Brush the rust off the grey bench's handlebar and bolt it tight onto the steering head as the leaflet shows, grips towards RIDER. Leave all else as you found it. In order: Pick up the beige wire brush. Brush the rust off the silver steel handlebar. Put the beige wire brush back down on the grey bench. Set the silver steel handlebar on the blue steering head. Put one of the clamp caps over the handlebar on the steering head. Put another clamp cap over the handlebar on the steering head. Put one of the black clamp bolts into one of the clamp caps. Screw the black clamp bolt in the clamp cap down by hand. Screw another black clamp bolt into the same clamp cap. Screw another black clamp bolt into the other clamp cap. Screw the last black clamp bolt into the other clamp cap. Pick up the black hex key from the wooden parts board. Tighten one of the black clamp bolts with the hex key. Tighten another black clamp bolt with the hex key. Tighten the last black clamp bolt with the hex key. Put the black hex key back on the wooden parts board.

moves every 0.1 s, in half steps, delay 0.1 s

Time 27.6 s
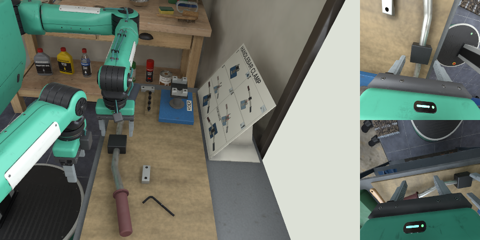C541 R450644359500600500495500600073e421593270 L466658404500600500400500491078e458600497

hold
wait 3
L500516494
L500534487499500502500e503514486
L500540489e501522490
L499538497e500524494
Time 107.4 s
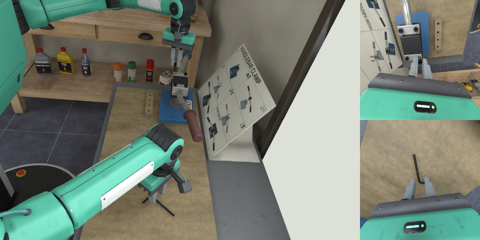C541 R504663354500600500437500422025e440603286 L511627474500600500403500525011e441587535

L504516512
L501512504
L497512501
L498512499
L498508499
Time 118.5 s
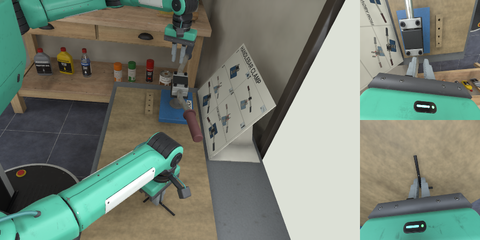C541 R505672356501600500437500423006e441606288 L512625478500600501403500525020e440585536

hold
hold
R496480499499500502500 L498472499
R497456503502498501500 L498452499500492500500
R492436529508492494500 L496462499498454499500
R487430557515484488500 L496486501498414499500
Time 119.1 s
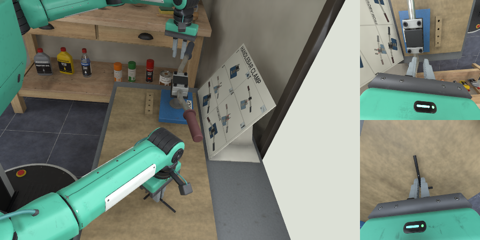C541 R505664358502600503439503421006e441604287 L512619478500600500401500511020e440583535

R484430575517478487500 L497500503498396499500e504494495
R484434581521478488500 L497500501500394500500
R481434586523478489500 L498498499500392500500
R479436586523476489500 L497498497498396499503e501496496
R478438588523476489500 L490498486492428504500
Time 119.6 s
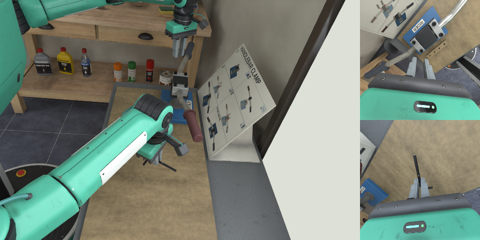C541 R500646380511597523458525413006e443601289 L512619478500600500437500423020e440581535

R478440588523478489500 L482494473484464509504
R477440591524478491500 L480492461477476511500
R477440590523478493500 L479492457475478510500
R475442591525476494500 L478492454473478510500
R474444593525476494500 L476488454471476509505
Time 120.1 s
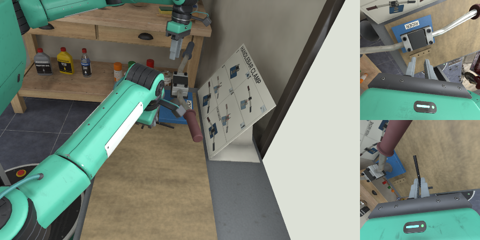C541 R495630404511588545480547414006e448600297 L507617468493598480461478410024e440585536

R474446593525476496500e526502541 L478486454472476507500e494512511
R474448593525478496500 L480486455473476505500
R472452592527478497500 L478486452471476505500
R473458590526478498500 L480488453471476505500
R476468576521482501500 L482486454472478503500
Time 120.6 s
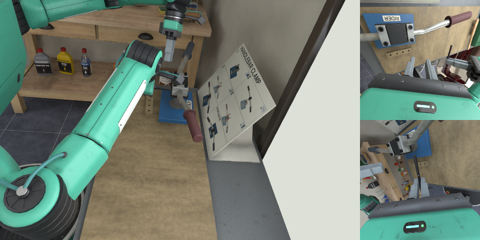C541 R488617430501575566499566425006e456603309 L502614455495588454484453413029e437589540

R482480559515488501500 L482486454470476500500
R487490531509494499500 L482486455471476498500
L482486455472478496500
L484490461475482498500
L489492471482486498500
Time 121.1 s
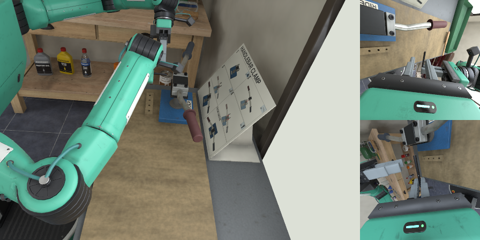C541 R485614438497570571504571430006e458605314 L498611443508574433501433426029e433596546

L495496485490492499500
L496498494
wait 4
L499498497
R499500497
L499500497
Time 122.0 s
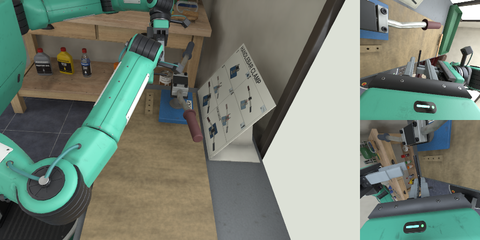C541 R486615438497570571504571430006e458605314 L497610442510571430503429429029e432597547

hold
hold
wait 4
L503512486500498500500
L505528472e517508483
L506536464e517510483
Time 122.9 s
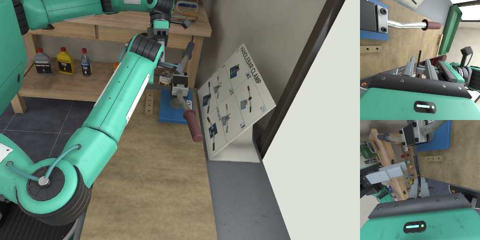C541 R486615438498570571504571430006e458605314 L498613440511571430504429429029e434598546

L505532468e517512483
L501518479e511506487
Le507500492
hold
L497496501500500500471
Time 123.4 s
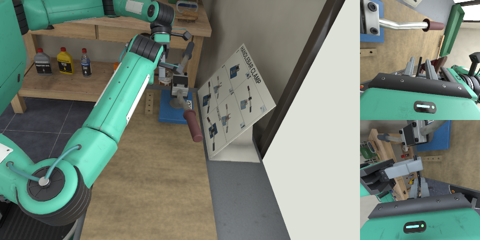C541 R486615438497570571504571430006e458605314 L499619434511571430504429429029e436599543

hold
hold
hold
hold
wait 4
R496498499500500500518
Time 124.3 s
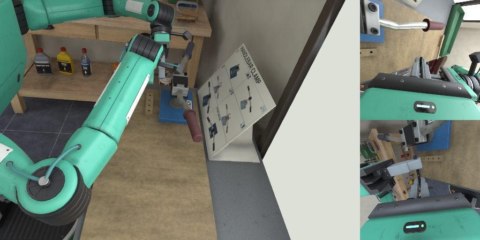C541 R486615438497570571504571430006e458605314 L499618434511571430504429429005e436599543

hold
hold
hold
R499484485
R501460460
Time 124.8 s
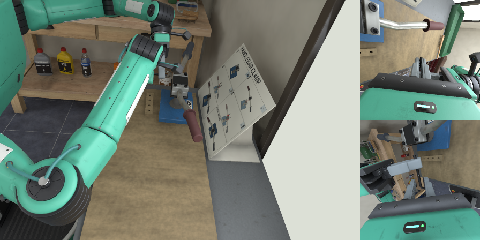C541 R486614436497570571503571430024e457604313 L499618434511571430504429429005e436599543

R506456451496504499503 L502498501504504501500
R518476462492514499500 L512500508510512501500
R528496474487522500504 L524504517516520501500
R536506475482528502500 L531506521521524501500
R540506471482530502504 L533506522523526500500
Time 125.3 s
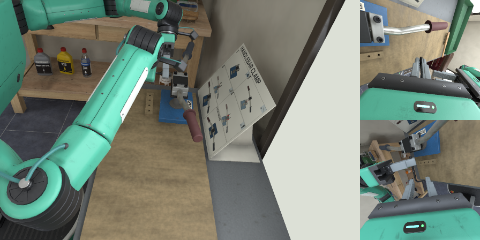C541 R492609427507577564492564424031e456597309 L504620438501578437495437422005e440597538

R538504469482530502500e499466502 L531504521523526500500
R536504468482530502504e500462506 L531504521524526498500
R534506469482530504500e501468509 L532506524523526495500
R536506470481532506504 L534504524523526495500
R536506470483532507500 L536504525523524495500
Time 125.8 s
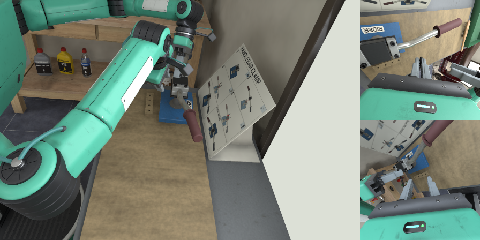C541 R502611418519587546467550420043e455588310 L514621444489589456472455415005e448591525

R534508469483530507504 L536506523523526493500
R531508471484530509500 L534504523522526491500
R531508471484530509504 L534504523522526491500
R531508471484530509500 L536504525520526490500
R531510471486530510500 L536504525521526488500
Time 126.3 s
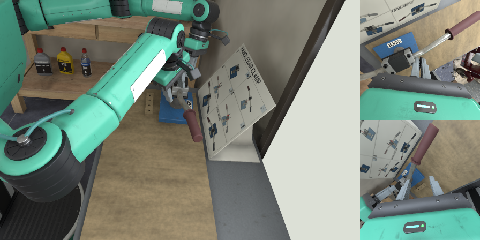C541 R512614410521594526441534427051e457583315 L524623450488597478449475418005e453586512

R531510471488530511500 L536502523519526488500e511480457
R529512472487530512500 L538500524520526486500
R528512474487530514500 L538500524520526486500
R528514474488530515500 L533502520517522487500
R528516474489530513500 L528500516512518489500
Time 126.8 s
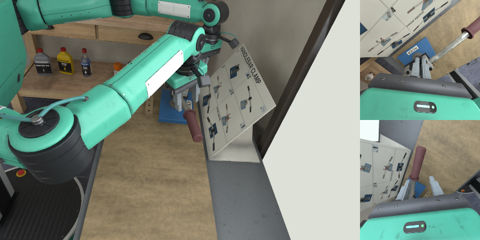C541 R521618403514599510419517444051e459581322 L535625457496600497428495431005e455582503

R524518474491530514500 L518502510504512489500
R523520476490530516500 L508506503495506483500
R519520481493528514500 L500506500490502486500
R512518489494522511500 L498502499494500494500
R506514489497538508500
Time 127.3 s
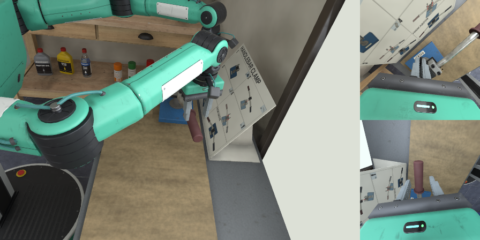C541 R527623397501600501406501467051e461582330 L538626458507600495424502435005e454583508

R502506494499572502500
R499498497499598497500
R496496501499606497500
R496498501500608500500
R498498499500606500500
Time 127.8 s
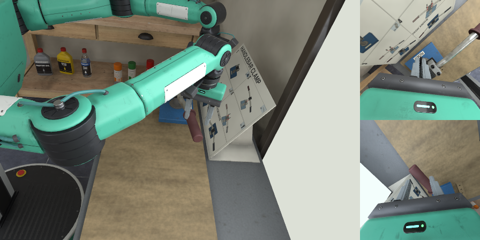C541 R528624396500600500413500550051e462582330 L538626457507600495424502435005e454583508

R498498499501608498500
R498498499501608498500e500490506
R498498499500606500500
R497496501500606500500
R497498501498606499500
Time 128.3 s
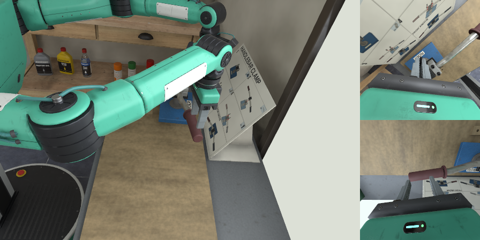C541 R528624396500600500496500600051e461579331 L538626457507600495424502435005e454583508

R496498499498608499500
R496498499501608498500
R496498499501608498500
R498498499500606500500
R498498499500608500500
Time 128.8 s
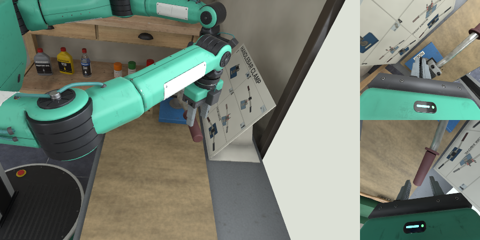C541 R528624396500600500583500556051e461578330 L538626457507600495424502435005e454583508

R498502499500584500500
R498512499500540500500
R497514501
hold
R496500499
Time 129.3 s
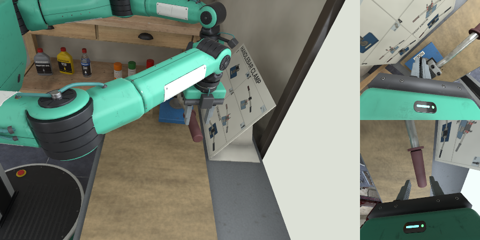C541 R528627396500600500598500521051e461578330 L538626457507600495424502435005e454583508

R496498499
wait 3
L497496501
hold
hold
L496498501
